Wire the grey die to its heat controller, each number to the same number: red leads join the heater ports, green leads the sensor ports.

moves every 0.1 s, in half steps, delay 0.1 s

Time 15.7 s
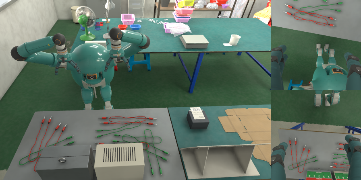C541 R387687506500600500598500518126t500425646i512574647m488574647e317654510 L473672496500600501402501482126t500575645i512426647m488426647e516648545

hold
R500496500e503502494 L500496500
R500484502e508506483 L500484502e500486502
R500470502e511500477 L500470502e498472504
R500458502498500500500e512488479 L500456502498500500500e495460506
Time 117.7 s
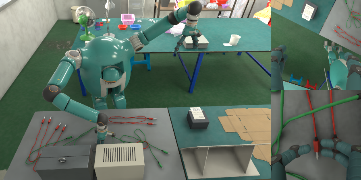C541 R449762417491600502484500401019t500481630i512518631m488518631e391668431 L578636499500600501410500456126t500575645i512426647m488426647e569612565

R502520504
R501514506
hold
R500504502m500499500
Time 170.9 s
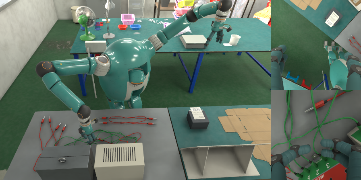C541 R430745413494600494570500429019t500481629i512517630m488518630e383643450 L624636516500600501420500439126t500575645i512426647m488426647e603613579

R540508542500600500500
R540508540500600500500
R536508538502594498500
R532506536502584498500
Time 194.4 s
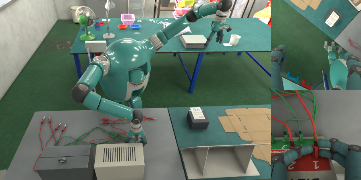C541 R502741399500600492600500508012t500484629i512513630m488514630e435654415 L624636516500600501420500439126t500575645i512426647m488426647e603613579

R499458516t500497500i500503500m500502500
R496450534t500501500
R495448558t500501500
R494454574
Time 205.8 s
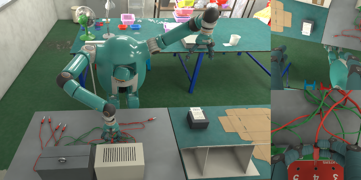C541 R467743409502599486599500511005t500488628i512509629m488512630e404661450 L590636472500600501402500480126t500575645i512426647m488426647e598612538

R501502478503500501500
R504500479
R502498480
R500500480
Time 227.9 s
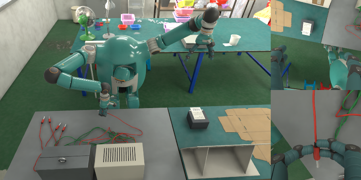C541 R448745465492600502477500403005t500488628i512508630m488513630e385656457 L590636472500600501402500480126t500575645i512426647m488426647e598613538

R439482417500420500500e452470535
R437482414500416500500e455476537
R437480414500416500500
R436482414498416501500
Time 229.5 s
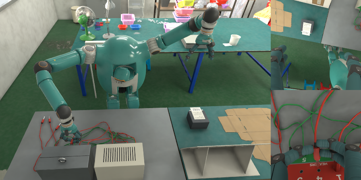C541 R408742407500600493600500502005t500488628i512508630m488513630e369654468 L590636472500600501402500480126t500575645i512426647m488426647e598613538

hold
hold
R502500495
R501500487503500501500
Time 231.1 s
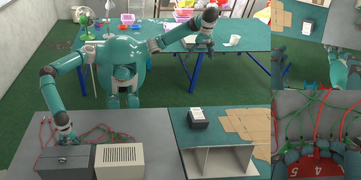C541 R408743398500600495600500503005t500488628i512508630m488513630e377659462 L590636473500600500402500480126t500575645i512426647m488426647e598613538

hold
R502498475
R502498484
R502498490
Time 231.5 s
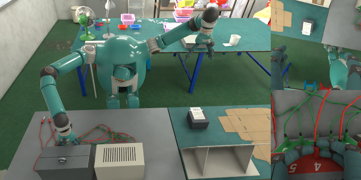C541 R408743395501600495600499503005t500488628i512508630m488513630e379659461 L590636473500600500402500480126t500575645i512426647m488426647e598613538

R502500499t500523482i500479486m500478486
R502500504
R502500504
hold
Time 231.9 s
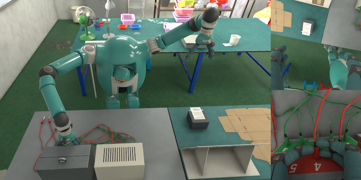C541 R408743395501600493600499502005t500488628i512508630m488513631e377658462 L590636472500600501402500480126t500575645i512426647m488426647e598613538

hold
Rt500521484i500481487m500480487
Rt500511492i500492494m500489493
Rt500499499i500505499m500500498
Rt500494501i500509500m500505499
Rt500493501i500510500
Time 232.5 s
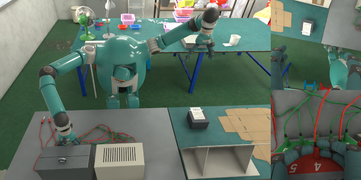C541 R408743396500600494600500502008t500486628i512510630m488513631e377658462 L590636472500600501402500480126t500575645i512426647m488426647e598613538

Rt500494502i500507501m500505500
R503500503t500498501i500503501
Rm500505500
Ri500499500
R504498500i500499500
R504490500m500505501
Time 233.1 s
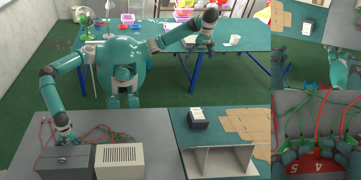C541 R408743396500600494600500502019t500481630i512518631m488516630e377658462 L590636472500600501402501480126t500575645i512426647m488426647e598613538

R504480500
R501466508
R498452520m500499500
R494452531500504500500m500497500
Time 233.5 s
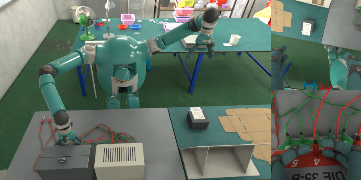C541 R409738396500600494600500503020t500481630i512517631m488520631e376656462 L590636472500600501402500480126t500575645i512426647m488426647e598613538

R488466538500514500500
R472482542500532500500e465474534
R452500551500558500500e459478541
R434510559502580499500e452484551
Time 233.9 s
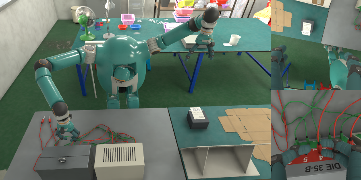C541 R407731403499600493600500495019t500481630i512517631m488518631e370650469 L590636472500600501402500480126t500575645i512426647m488426647e598613538

R423516565502590499500
R420516568500596500500
R422514568500598500500
R422514568500598500500
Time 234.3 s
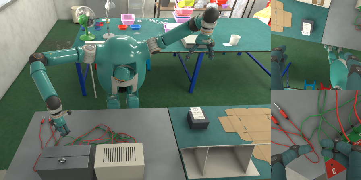C541 R390733418495600495573500432019t500481630i512517631m488517631e359647481 L590636472500600501402500480126t500575645i512426647m488426647e598612538

R422516568500598500500
R422516568500596500500
R420514568502596499500
R420514568502598499500
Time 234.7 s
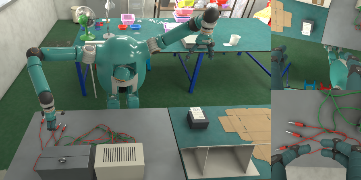C541 R373736433492600499509500400019t500481630i512517631m488517631e350646495 L590636472500600501402500480126t500575645i512426647m488426647e598612538

R420516568500598500500
R420516568500598500500
R420514568502598499500
R421514566502596499500
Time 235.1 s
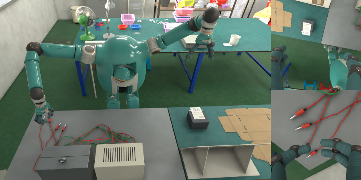C541 R355739449494600504439500421019t500481630i512517631m488517631e345644509 L590636472500600501402500480126t500575645i512426647m488426647e598612538

R423514565503594501500e492496549
R433518557503582501500e494500542
R449524543500562500500
R466528527500538500500
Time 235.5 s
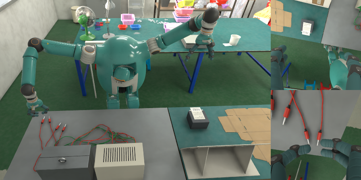C541 R340743463498600509403500477019t500481630i512517631m488517631e344643519 L590636472500600501402500480126t500575645i512426647m488426647e598613538

R486526513500516500500
R496518502500504500500
hold
hold
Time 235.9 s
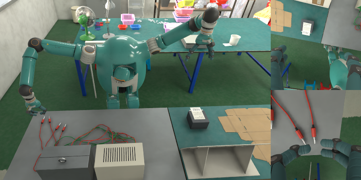C541 R335748467500600509400500495019t500481630i512517631m488517631e344643519 L590636472500600501402500480126t500575645i512426647m488426647e598612538

hold
R501508497
R502520495
R503540488
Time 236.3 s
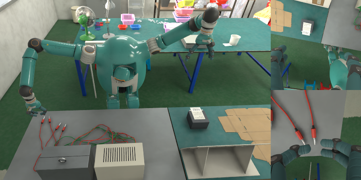C541 R335749466500600509400500495019t500481630i512517631m488517631e344643518 L590636472500600501402500480126t500575645i512426647m488426647e598612538

R506556482501498502500
R506558484
R504550490
R500538494
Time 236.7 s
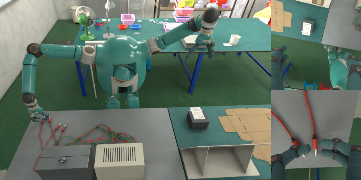C541 R336760463499600509400500494019t500481630i512517631m488517631e345647508 L590636472500600501402500480126t500575645i512426647m488426647e598612538

R498528496
R497520499
R498514501
hold
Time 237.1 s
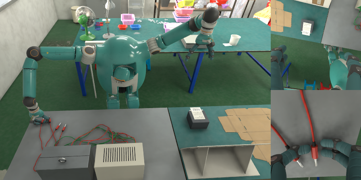C541 R336766463499600509400500494019t500481630i512517630m488517631e346650503 L590636472500600501402500480126t500575645i512426647m488426647e598612538

hold
Ri500501501
hold
Rt500504500i500497501m500496500
Rt500505500i500496501m500495500
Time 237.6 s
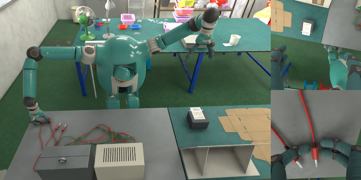C541 R336766463499600509400499494018t500481629i512517630m488517631e346650503 L590636472500600501402500480126t500575645i512426647m488426647e598612538

Rm500495500
Rt500499500i500496501m500498500
Ri500496501m500501500
Ri500496501
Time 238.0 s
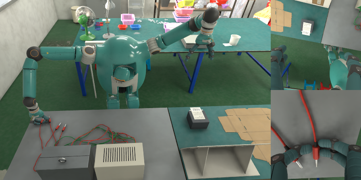C541 R336766463499600509400499494011t500485630i512513630m488514631e346650503 L590636472500600501402500480126t500575645i512426647m488426647e598612538

Ri500495501
Ri500495500
Ri500498500
Rt500511495i500494497m500492496
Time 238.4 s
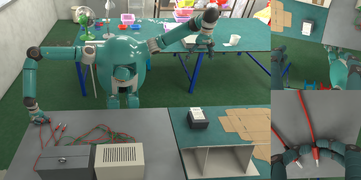C541 R336766463499600509400499494011t500483630i512508630m488515631e346650503 L590636472500600501402500480126t500575645i512426647m488426647e598612538

Rt500520487i500487491m500484490
Rt500525480i500482486m500479486
Rt500524482i500480487m500479487
R500494500
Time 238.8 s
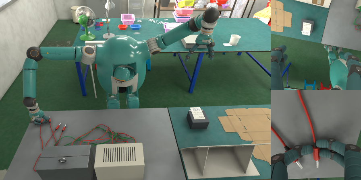C541 R336766463499600509400499494006t500487628i512508629m488513629e346650503 L590636472500600501402500480126t500575645i512426647m488426647e598612538

R500484500
R500466500i500479486m500479487
R501452502m500478487
R500460500
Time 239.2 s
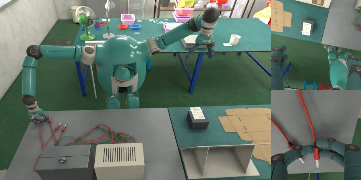C541 R336763463499600509400499494005t500488628i512508630m488513630e345648505 L590636472500600501402500480126t500575645i512426647m488426647e598612538

R500476500
R499490498
hold
R500500500
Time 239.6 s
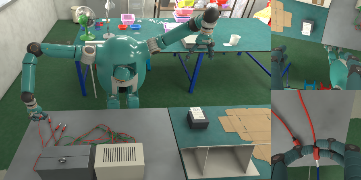C541 R336757463499600509400499494005t500488628i512508630m488512630e345646510 L590636472500600501402500480126t500575645i512426647m488426647e598612538

hold
R500496500
R500478500
R500456500500498500500
R507448497500490500500
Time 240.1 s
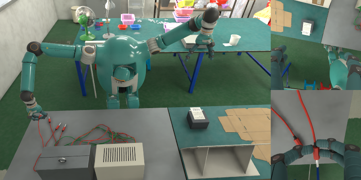C541 R336755463499600509400499494005t500488628i512508630m488512630e345646511 L590636472500600501402500480126t500575645i512426647m488426647e598612538

R515450489500478500500
R534464473502452499500
R551480457502426499500
R565488444500410500500
